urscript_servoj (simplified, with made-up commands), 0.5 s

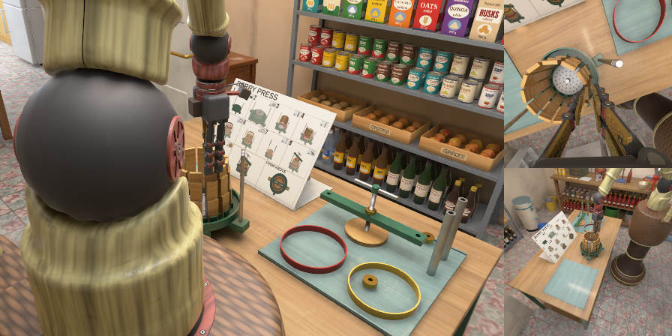R joints -32 26 27 95 0 31 -123, 504 299 214, 0 0 -100, -43 -90 0, 19. Torso joints 396. Base. Camera -144 -268 678, 72 50 -48, 59 -81 4
servoj([-0.5591, 0.4557, 0.4786, 1.6638, 0.0082, 0.5358, -2.1416])
rq_move(218)
set_torso([0.396])
set_base([0.000, 0.000, 0.0000])

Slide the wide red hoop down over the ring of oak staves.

servoj([-0.3942, 0.3743, 0.5355, 1.7773, 0.0151, 0.4496, -2.2780])
set_base([0.000, 0.000, 0.0001])
